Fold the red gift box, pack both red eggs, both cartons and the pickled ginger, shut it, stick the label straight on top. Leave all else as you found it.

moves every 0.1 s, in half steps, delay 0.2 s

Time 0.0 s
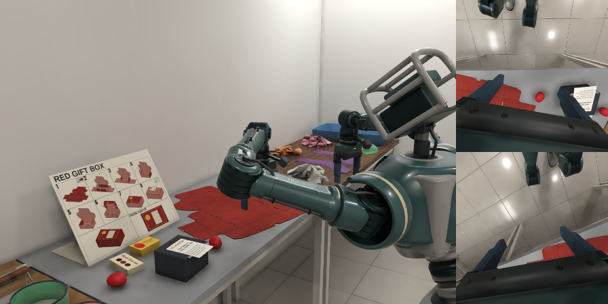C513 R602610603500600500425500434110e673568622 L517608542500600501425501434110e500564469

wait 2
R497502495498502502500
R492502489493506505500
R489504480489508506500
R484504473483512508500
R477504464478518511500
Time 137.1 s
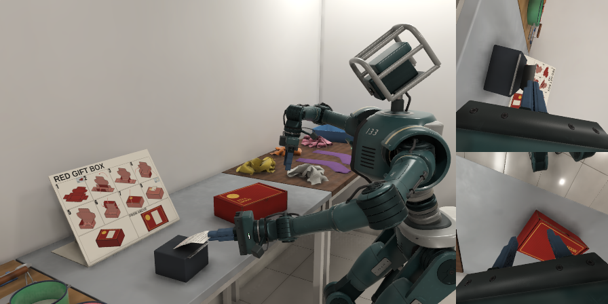C513 R553609641486599501494500400060e600565703 L479619514402514515487401502000e576578455

R468484510500482502470 L516494545496504497500
R435468519499464504500 L533490590495508495500e466488525
R424466523499458506500 L539488607493510493500
R422468521499458506500 L541488605491512493500
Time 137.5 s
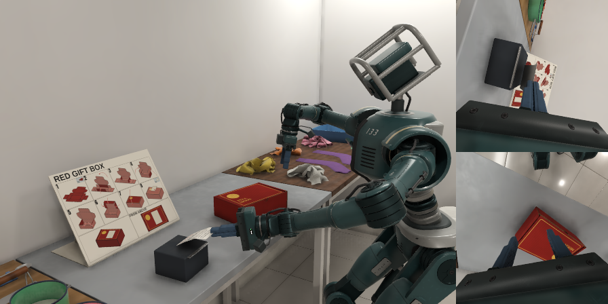C513 R548606642485599500504500400055e599565703 L481618521403516517485401504000e575578455

R421474517499458506500 L542488603493512493500
R419484513497456508500 L539488605493510493500e450490555
R418502506497458508500 L539490605493510495500e446484565
R419518498499460506500 L540490603493512495500
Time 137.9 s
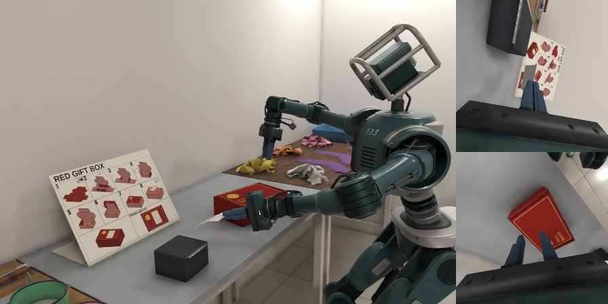C513 R531600646482598493535500407030e594564700 L490616544405522524480403511000e566576463

R423532491499464506500 L540488603493512493500
R429536490497468504500e461506474 L539488605493510493500
R456526494498480502500e474504482 L539488605491510493500
R486508496500494502500 L540488603491510493500
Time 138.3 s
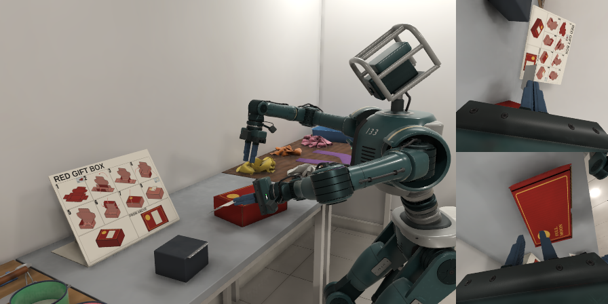C513 R513604646482597486561500421030e585566695 L499613568409529530476405518000e555573478

L540488603493510495500e471488591
R502500500 L541490605493512493500e476486594
Re504498503 L538488602493512493500e485486593
L540488603493510493500e491488592
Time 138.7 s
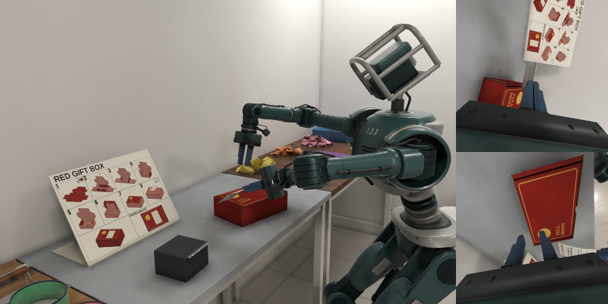C513 R510606645482597484565500424030e582566693 L508611591413535535473407526000e547571498

L540488603493510495500e497490592
L540488603493510495500e503492591
L540488603493510493500e511494594
L539490597493510493500e514492583
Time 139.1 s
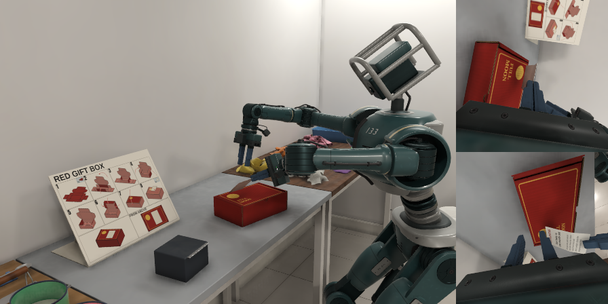C513 R510607645482597484565500424030e582566693 L517609614418542539471411534000e544568519

L526494560497508495500
hold
hold
hold
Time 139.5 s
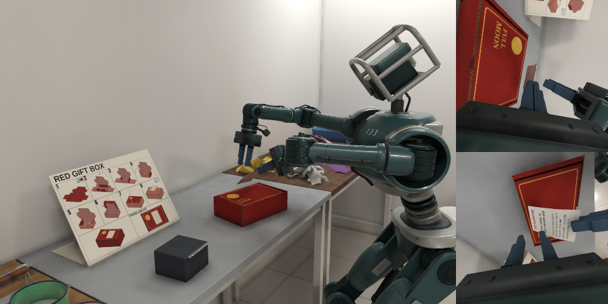C513 R510607645482597484565500424030e582567693 L524607631423547542469414539000e547567536

hold
L500500500
R500504498 L502508500500498500500
R503512494 L504522501500492500500
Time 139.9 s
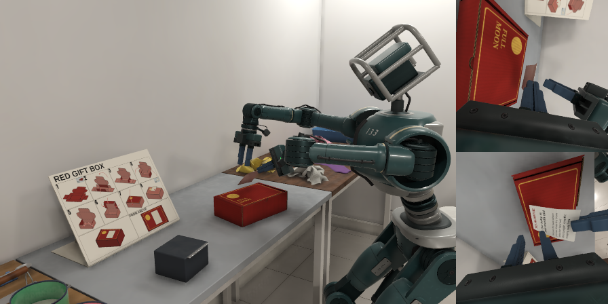C513 R510606645482597484565500424030e582567693 L524607630423547543469413539000e547567535

R505522491 L504530501500492502500
R510528489500502500500 L502530498
R512532486 L505532495500498500500
R514540484 L510536489
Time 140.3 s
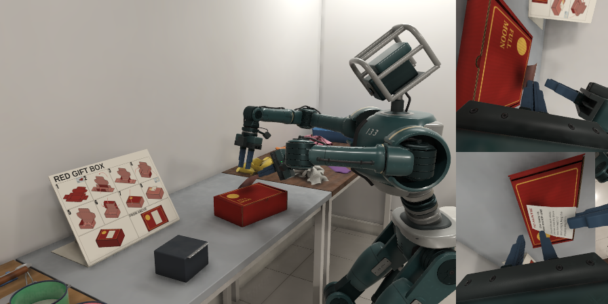C513 R511610644482597484565500424030e582568693 L524612631421547539468413538000e547569538

R515546482 L514536486
R515546482 L512536484
R514544484e504508503 L512534488
R512544488 L508532489
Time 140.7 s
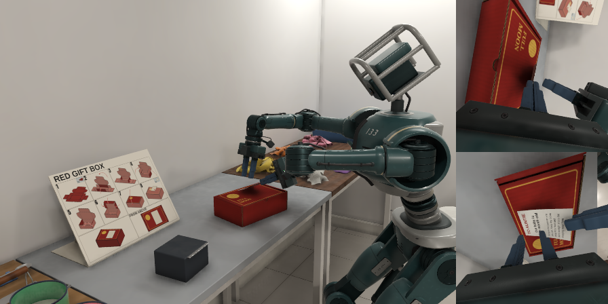C513 R514619640482597484564500424030e583571694 L527619628421547539468413538000e547574538

R507540491 L505522493
R503538494
R500528498 L500502500
R500518500 L500500500
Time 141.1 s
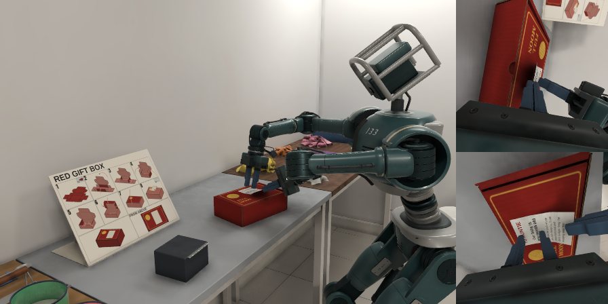C513 R516628638482597484564500424030e583573694 L528625626421547539468413538000e547578537

R500514500
hold
hold
hold
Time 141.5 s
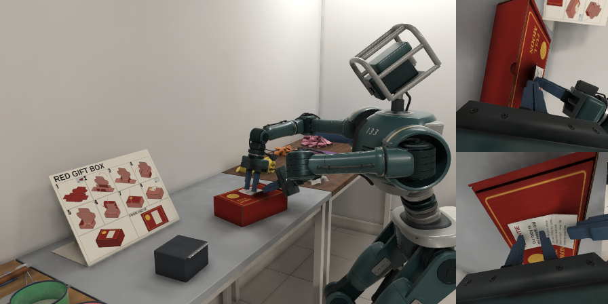C513 R516630637482597484564500424030e583575694 L528626626421547539467414538000e547578537

hold
L500500500500500500500
hold
hold
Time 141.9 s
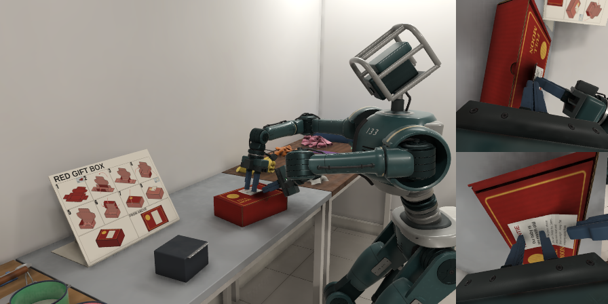C513 R516631637482597484565499424030e583575694 L528626626421548538467414538000e547578537

hold
L500500500500500500500
hold
hold
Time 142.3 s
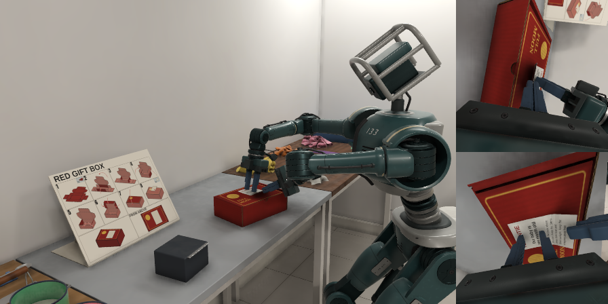C513 R516631637482597484565500424030e583575694 L528626626421548538466414539000e547578537

hold
L500500500500500500514
hold
hold
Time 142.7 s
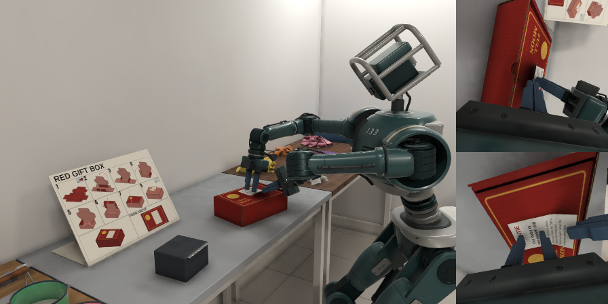C513 R516631637482597484565500424030e583575694 L528626626421548538466414539000e547578537

hold
hold
R500506500
R500504500 L502498498
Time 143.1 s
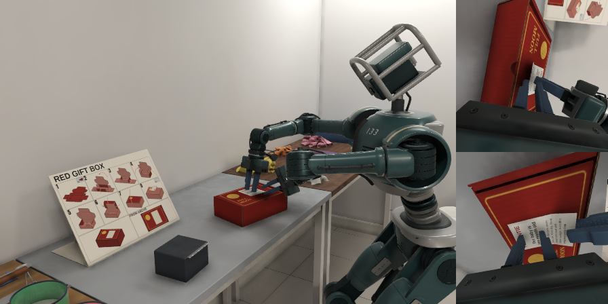C513 R516631637481597485564500424030e583575694 L528626626421548538466414539014e547578537

L518486490502500502500
R500500500 L533472479
R502488500 L541462466
R505476495 L531458456
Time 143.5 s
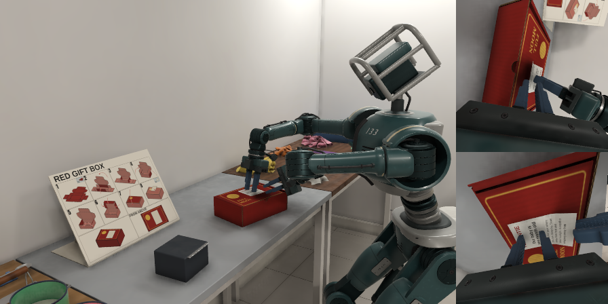C513 R516631637481597485564500424030e583575694 L531624625421547539467414538014e547577537

R512472486 L491462450
R520478475 L453468447500500500500
R524490471 L439472447
R524502471 L444474452e496474429
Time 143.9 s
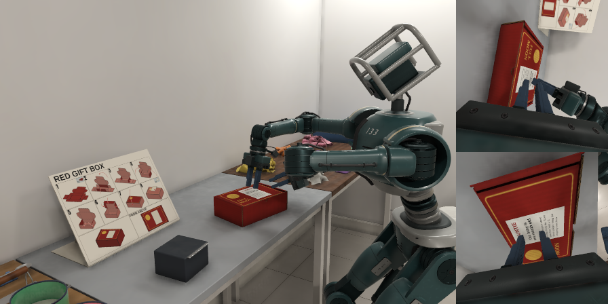C513 R518626635482597484564500424030e583574694 L533615615421547539467413538014e545573529

R517516480 L468486471e500478462
R508526489 L489496492e500492488
R503528496
R502524500
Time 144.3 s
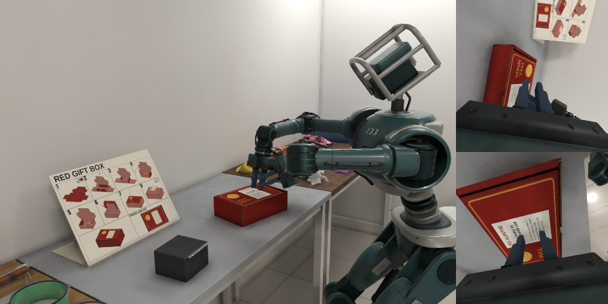C513 R522627630482597485564500423030e583574694 L524611607421547539468413538014e544567515

R500514500
hold
L498502500
hold
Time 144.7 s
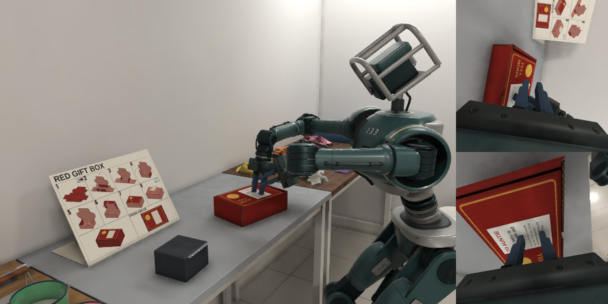C513 R523631630481597484564500424030e583575694 L524611607421547539468413538014e544567515

hold
R502500500500500500540 L498498498500500500540
R511472506 L487490490500500500540
R522438515 L477482480500500500540
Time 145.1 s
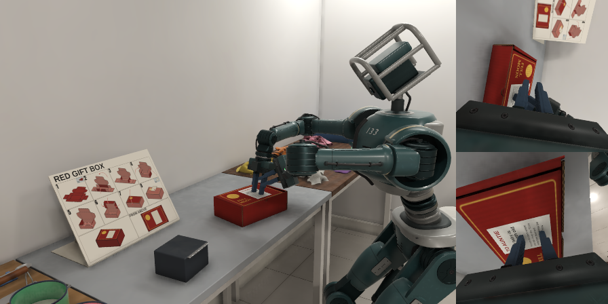C513 R523631630481597485564500424030e583575694 L524611607421547539468413538014e544568515

R546424529 L473478476500500500540
R569426540 L473476476500500498536
R578428546 L473476478
R578428548 L473478478
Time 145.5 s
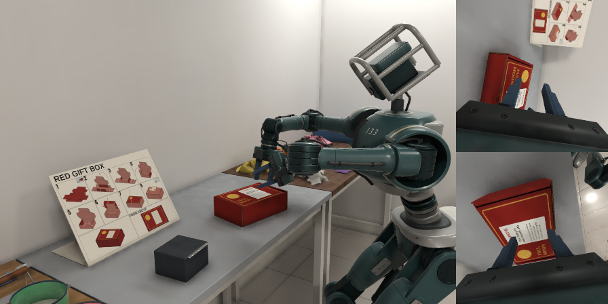C513 R528620633481597485564501424061e588572697 L519608603421547539468413538043e545565510

R578428548 L471478476
R575434543 L473480478
R547458527 L484486486
hold
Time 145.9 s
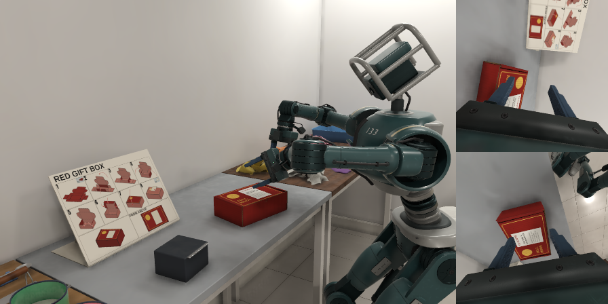C513 R547602645481597484564501423070e606568705 L512602597421547539467414538070e546562503

hold
R500502500
hold
hold
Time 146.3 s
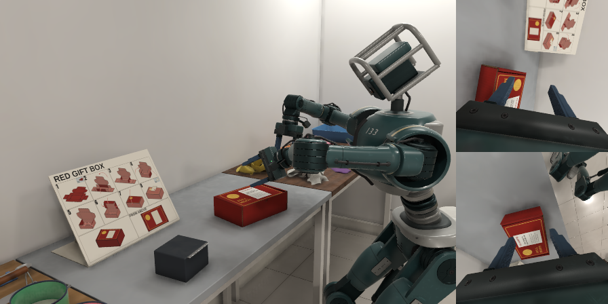C513 R551599647481597484564500424070e611567707 L511601596421547539467414538070e547561500

hold
L502502500
hold
hold
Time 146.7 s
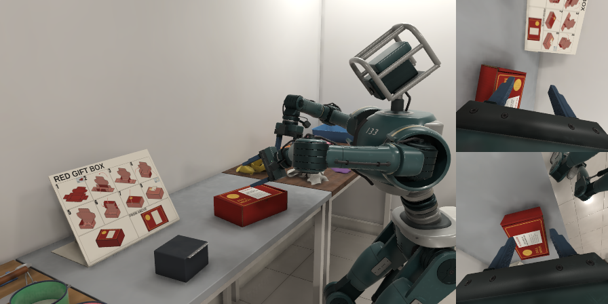C513 R551599647481597484564500424070e611567707 L511601596421547539467413538070e547561501

hold
hold
hold
hold
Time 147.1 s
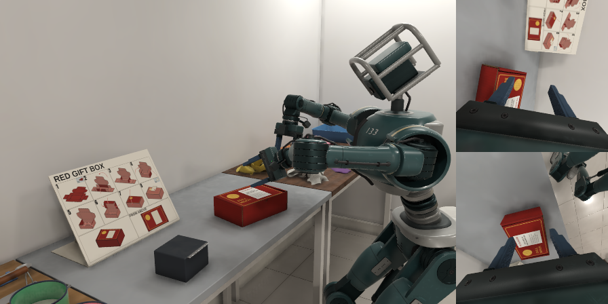C513 R551599647481597484564500424070e611567707 L511601596421547539467414538070e547561501

hold
hold
hold
hold
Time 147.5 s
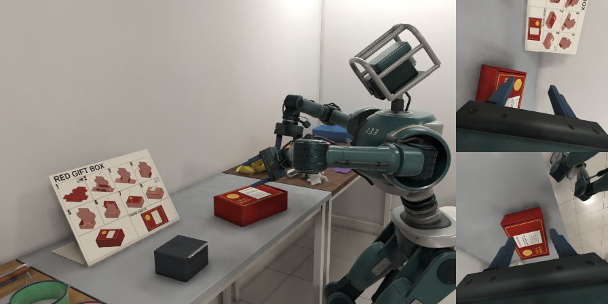C513 R551599647481597484564500424070e611567707 L511601596421547539467414538070e547561501

hold
hold
hold
hold
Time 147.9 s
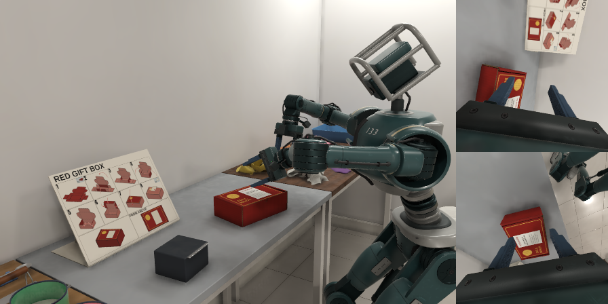C513 R551599647481597484564500424070e611567707 L511601596421547539467413538070e547561501

hold
hold
hold
hold
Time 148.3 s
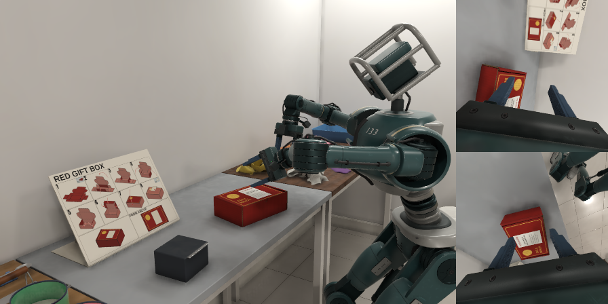C513 R551599647481597484564500424070e611567707 L511601596421547539467413538070e547561501

done
